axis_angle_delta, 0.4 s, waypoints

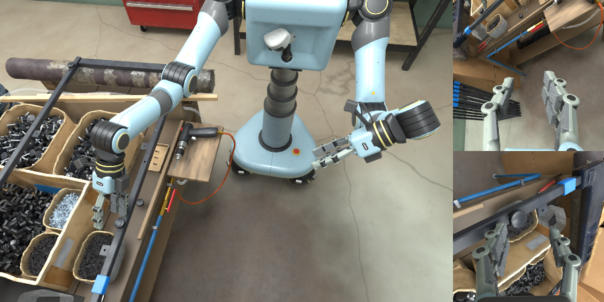R 815 -395 229, 59 -10 -80, 79 -14 60, 60. L 588 116 295, 21 -76 -62, -82 21 -53, 44. Camera 990 3 938, -51 -16 -84, -21 98 -6

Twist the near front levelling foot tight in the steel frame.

right position: 0.8 0.9 0.0
left position: 0.0 0.0 0.0
